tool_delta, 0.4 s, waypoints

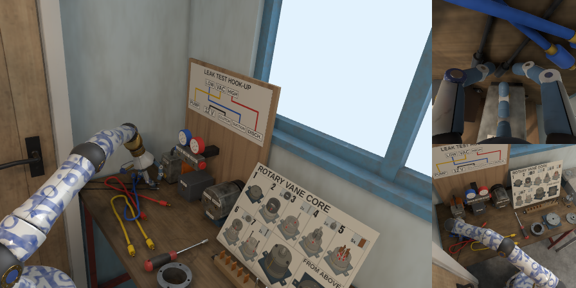R -199 715 1148, 39 91 13, -7 -11 99, 32, tips 0 -24 147, 20 12 146, -21 12 147. Base. Camera 1536, 4 41 91, 99 -10 0

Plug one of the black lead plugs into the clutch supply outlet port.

R501500504500500500489t500505500i496497500m505498500
